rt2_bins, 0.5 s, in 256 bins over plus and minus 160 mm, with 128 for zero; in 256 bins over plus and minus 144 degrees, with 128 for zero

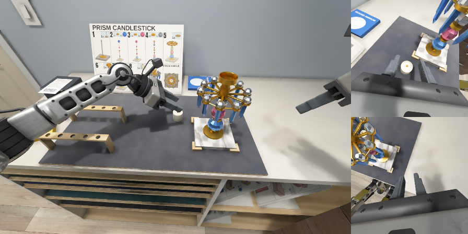R 407 -295 191, 37 22 -90, 52 -85 0, 24. L 530 23 86, 20 -77 -61, -97 -25 0, 50. Base. Head 3 44. Camera 122 5 411, 72 4 -69, 6 -100 0

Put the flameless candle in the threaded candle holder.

0 128 128 128 128 128 128 200 129 128 122 128 128 128 140 128 128 128 128 128
